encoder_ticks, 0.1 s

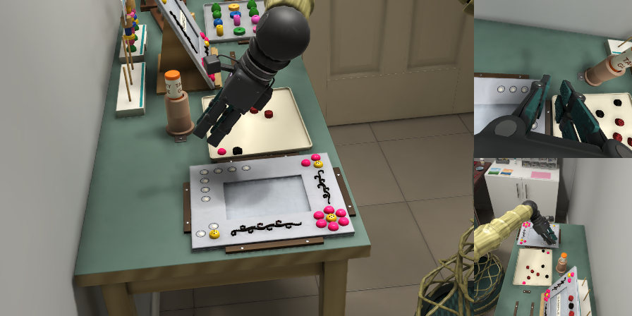R joints 120 18 74 116 77 75 -82, 680 115 905, 58 2 -81, 3 -100 0, 21. Torso joints 422. Camera 409 1018 1510, 20 -79 -58, -98 -20 -6
3418,2258,2888,3367,2926,2903,1119,21,422

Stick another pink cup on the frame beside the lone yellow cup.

3423,2266,2856,3389,2893,2939,1214,21,423
